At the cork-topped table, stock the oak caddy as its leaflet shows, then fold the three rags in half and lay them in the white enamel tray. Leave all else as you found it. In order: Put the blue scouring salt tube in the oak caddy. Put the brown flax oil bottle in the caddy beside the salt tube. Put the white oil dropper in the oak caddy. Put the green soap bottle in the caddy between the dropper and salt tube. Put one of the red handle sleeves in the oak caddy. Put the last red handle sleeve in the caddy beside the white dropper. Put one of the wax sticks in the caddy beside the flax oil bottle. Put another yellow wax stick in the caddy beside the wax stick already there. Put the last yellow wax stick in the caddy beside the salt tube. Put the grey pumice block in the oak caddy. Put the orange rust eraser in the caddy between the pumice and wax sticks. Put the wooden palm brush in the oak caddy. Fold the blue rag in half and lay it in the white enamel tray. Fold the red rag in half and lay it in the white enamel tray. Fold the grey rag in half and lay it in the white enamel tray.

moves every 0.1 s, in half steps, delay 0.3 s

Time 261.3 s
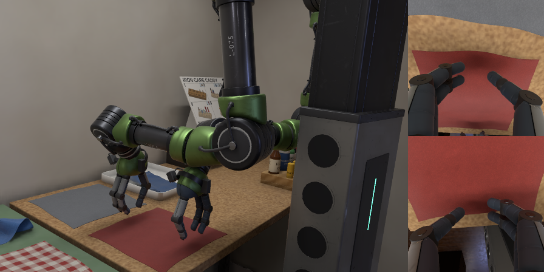C511 R499597449501600500561500579035t500474646i512526647m488525647e583538508 L458595478500600500561500580035t500526646i512475647m488475647e523536422

R501504499 L500504500
R500508497503500500500 L501510499499500501500
R499514496 L503518500
R497518494504500499500 L503524500
R497522494503500497500 L504528501
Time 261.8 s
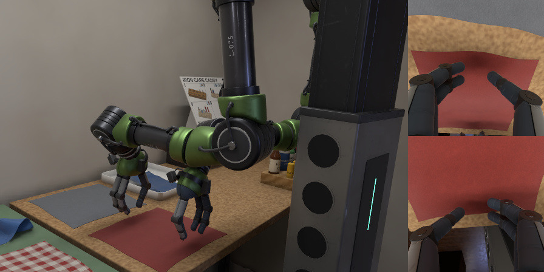C511 R499597449500600500561500579035t500474646i512526647m488525647e583538508 L458596478500600500561500580035t500526646i512475647m488475647e523536422

R497522494503500497500 L503526500499502501500
R497520494503500497500 L503524500
R499514496 L503518500
R499510496503500500500 L503514500
